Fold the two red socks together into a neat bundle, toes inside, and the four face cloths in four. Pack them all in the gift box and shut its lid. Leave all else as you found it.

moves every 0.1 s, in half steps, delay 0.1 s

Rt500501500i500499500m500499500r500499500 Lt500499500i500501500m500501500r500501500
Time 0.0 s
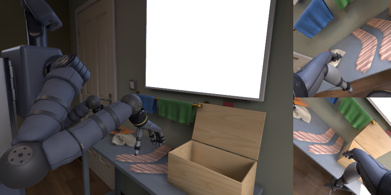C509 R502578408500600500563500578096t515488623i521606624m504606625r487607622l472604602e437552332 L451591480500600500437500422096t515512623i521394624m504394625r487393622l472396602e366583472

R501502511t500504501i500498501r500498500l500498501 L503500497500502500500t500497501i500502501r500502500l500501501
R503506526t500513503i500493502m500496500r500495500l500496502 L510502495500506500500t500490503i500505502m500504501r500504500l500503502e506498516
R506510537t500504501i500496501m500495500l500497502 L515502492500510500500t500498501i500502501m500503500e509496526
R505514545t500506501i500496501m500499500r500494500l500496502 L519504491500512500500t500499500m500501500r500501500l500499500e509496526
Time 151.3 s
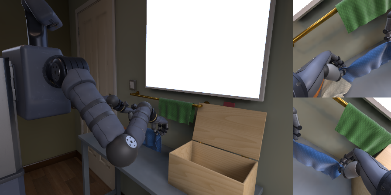C509 R516586470506597524572479566001t516540623i521557626m504556625r488550620l472553609e483558362 L483586506525597504428521433001t516458622i521443625m504441624r487440621l472443609e381555524

R472504467494500505500 L472506469496500507500e496504501
R474504469494500507500 L474506469494500507500
R474506469494500507500 L474506467494500507500
R474506469494500507500 L474506469494502505500
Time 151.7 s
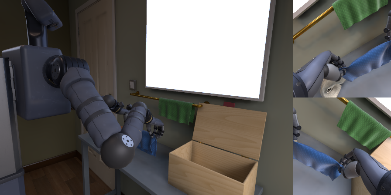C509 R510587464502598521573484567001t515541623i521557626m504556625r488550620l472553609e482556358 L477587499520598500428515433001t516458622i521443625m504441624r487440621l472443609e380556524

R472508469494500507500 L472508469494502507500
R470512468494500507500 L470512468494500507500
R470514468494500507500 L470514466494500507500
R473516471494500507500 L473516471493500508500e495508494
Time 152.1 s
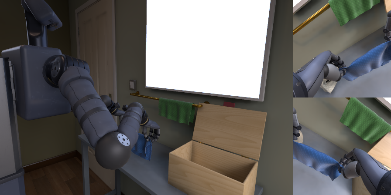C509 R503590456497599516574492567001t515541623i521557626m504557625r488550620l472553609e479552350 L470590491516599495427509433001t516458622i521443625m504441624r487440621l472443609e377560522

R478516475494500507500 L476516474493500508500e497506495
R482518482493498508500 L482520482494500507500e496508493
R489520488491500508500 L489520488494500507500
R497524497491500508500 L497522497493500508500
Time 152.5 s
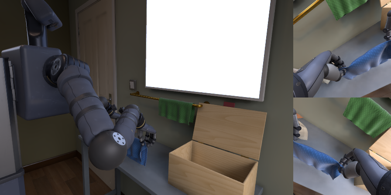C509 R498593451492599512573498568001t515541623i521557626m504557625r488550620l472553609e478551348 L465593486511599491426502432002t516458622i521443625m504441624r487440621l472443609e377561521

R503524503493500508500 L503524503493500508500
R507524506494500507500 L507526506494500507500
R506526508494500505500 L508526507494500505500
R510522509 L509522511497500503500
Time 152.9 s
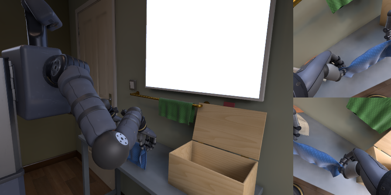C509 R498599451486599506573506568001t515541623i521557626m504557625r488550620l472553609e479552350 L465599486505599486427495432002t516458622i521443625m504441624r487440621l472443609e377562519

R513520512 L513520514
R518518516 L516518517
R522518519 L522518519
R523518521 L523518521
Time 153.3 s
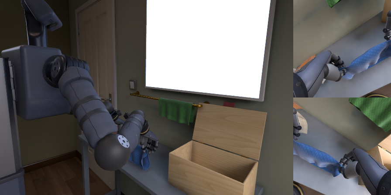C509 R501603453485599505573508567001t515541623i521557626m504557625r488550620l472553609e479555354 L468603489503599485427492433001t516458622i521443625m504441624r487440621l472443609e377562519

R523518521 L523518521
R522518519 L521518521501500498500e508494502
R520520518502500499500 L520518518e508494502
R520520518503500497500 L520520518503500497500e507498498
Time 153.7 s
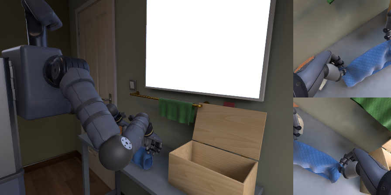C509 R506608458485599505573508568001t515541623i521557626m504557625r488550620l472553609e480558359 L473608494504599485427493433001t516458622i521443625m504441624r487440621l472443609e379561519

R520520518504500495500 L520520518506500495500e506500495
R522518519506500495500 L519520520506500495500
R520518518506500495500 L519518520504500495500
R520520518504500495500 L520518518504500495500
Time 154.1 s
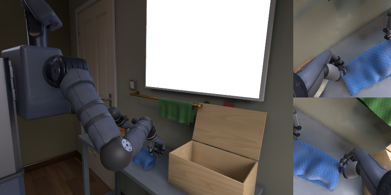C509 R511612462488599508573504568001t515541623i521557626m504557625r488550620l472553609e480561363 L478612498506599488426496432001t516458622i521443625m504441624r487440621l472443609e381561518

R520518518504500495500 L520518518504500495500
R520518518506500495500 L520518518504500495500
R520518518 L520518518504498495500
R520516518503500497500 L520518518504500495500
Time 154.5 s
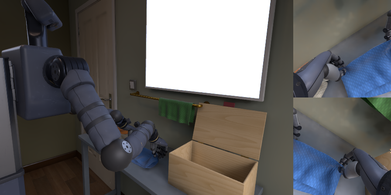C509 R516616466491599511573499568001t515541623i521557626m504557625r488550620l472553609e479564367 L482616502510599491426501433001t516458622i521443625m504441624r487440621l472443609e382561516

R518516518504500495500 L518516516503500497500
R516512515 L514512515503500497500
R513510512503500497500 L513508514
R511508512 L513508512502500499500
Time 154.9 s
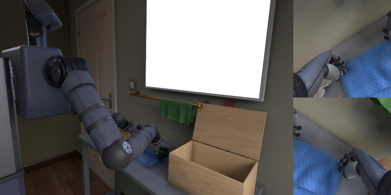C509 R520620471494599513573495568001t515541623i521557626m504557625r488550620l472553609e479566372 L487620507513599493426505433001t516458622i521443625m504441624r487440621l472443609e385561514

R509506511 L512506510
R510506509501502498500 L510506509501500498500
R508504507 L508504509
R505502504 L503502503501500498500
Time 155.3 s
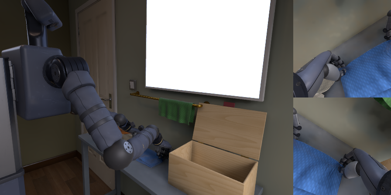C509 R522622473495599514573494568001t515541623i521557626m504557625r488550620l472553609e479567374 L489622509513599494426506433001t516458622i521443625m504441624r487440621l472443609e386561513

hold
hold
hold
R501500502502500499500 L501500502
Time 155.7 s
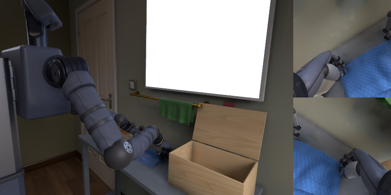C509 R523622473495599514574494567001t515541623i521557626m504557625r488550620l472553609e479568375 L490622509514599494426506433001t516458622i521443625m504441624r487440621l472443609e387561513

R503498505t501507498i500493498m500497499r500503501l500502500 L505500506500498500500
R503498505t500499500i500498499m500500499r500507501l500506500 L505498506t500496499i500504499m500502500l500499500
R503498505500498500500t500493501i500503499m500504500r500509501l500507500 L505498504t500504501i500499500m500499501r500498500l500495500
R503500503t500491501i500505499m500506500r500509500l500506500 L505498504501500498500t499510502i500496501m500497501l500493500e505492504
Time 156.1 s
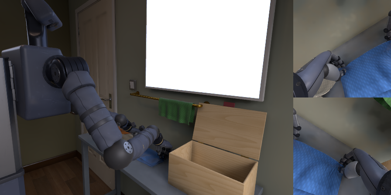C509 R524622474496599515574493567002t515540623i521557626m504557625r488553621l472555609e479568375 L490622510514599494427506432002t516458622i521443625m504441624r487440621l472443609e387561513

R505498504t500492501i500505500m500505500r500506500l500506500 L505498504t499511502i500494501m500496501r500497501l500493500
R505498506t500493500i500506500m500505500r500506500l500507500 L505500506t500510501i500494500m500495500r500496501l500494500
R505498506t500496500r500505500l500507500 L505498506t500505501m500497500
R505498506t500496500i500505500m500505500r500506500l500506500 L505498506t500505500i500496500m500496500r500495500l500495500
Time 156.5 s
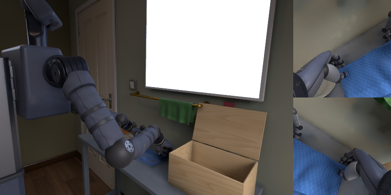C509 R524621475496599515573493568017t515531624i521563625m504563625r488562621l472564609e480567376 L492622511515599494427507432017t515469624i521437626m504437626r487437622l472435609e388559513

R505498506t500496500m500504500r500505500l500505500 L505498506i500496500
R505496504t500495500i500504500m500505500r500505500l500504500 L505496506t500505500i500495500m500495500r500495500l501495500
R505496504t500496500i500504500l500504500 L505494506t500503500i500497500m500497500r500498500
R505490504t500495500i500505500m500504500r500504500l500504500 L505490504t500505500i500495500m500495500r500495500l500495500
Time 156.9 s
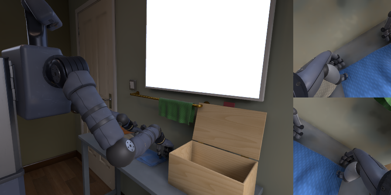C509 R526621476496599515573493568027t515526624i521568625m504568625r488569621l472571609e481567377 L493621512515599494427507432027t515474624i521432625m504432626r487432622l472430609e389559513

R503484503t500496500i500504500m500504500r500504500l500504500 L503484503t500503500i500497500r500497500
R503476503t500495500i500504500m500505500r500505500l500504500 L503476503t500505500i500495500m500495500r500495500l500495500
R503472503r500503500l500503500 L501474502
R501480502 L499482502
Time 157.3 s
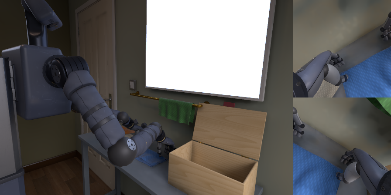C509 R527618477496599515573493568038t515521624i521573625m504574625r487574621l472576609e482566378 L494618513515599495427507432036t515479624i521427625m504427626r487427622l472425609e390558514

hold
hold
hold
R494490500498492499500t500498500i500502500m500502500r500502500l500503500 L487488500501500502500t501502500i500499500m501499500r500498500l500499500
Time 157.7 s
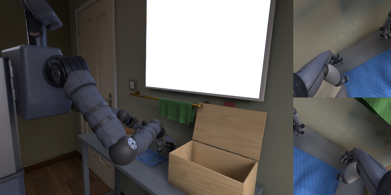C509 R527615477496599515573493568041t515519624i521575625m504575625r487576621l472577609e483566378 L494615513515599494427507432041t514481624i521425625m503425626r487425622l473423609e390557515

R486480498496484501500t500496500i500505500m500504500r500504500l500505500 L475476501503500505500t501503500i500497500m501498500r500497500l500497500
R484476499494480500500r500504500 L470472504503500503500m500498500
R481478501494478498500t500496500i500504500m500503500r500504500l500503500 L467474505503500503500t500503500m500497500r500498500l500497500
R481482501496476499500t500497500m500503500r500503500l500502500 L465474504501500504500i500499500l500499500
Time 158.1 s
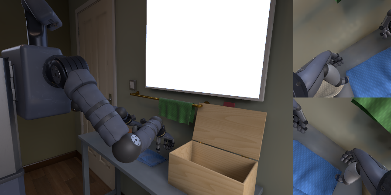C509 R524611477495599511564495577049t515515624i521579625m504579625r487579621l472582609e486563376 L488610514513599497427507432046t515484624i521423625m504423626r487422622l473420609e386557518

R484490499496476499500t500496500i500503500m500503500r500504500l500503500 L465476504501500504500t500502500i500498500m500498500r500498500l500498500e478492527
R481496501497474497500i500503500m500503500l500503500 L465478506
R480498503497472497500t500496500i500503500m500503500r500503500l501503500 L464480508501500504500t500502500i500498500m500499500r500498500
R478498504499468498500t500496500i500504500m500504500r500503500l501503500 L462480508503500505500
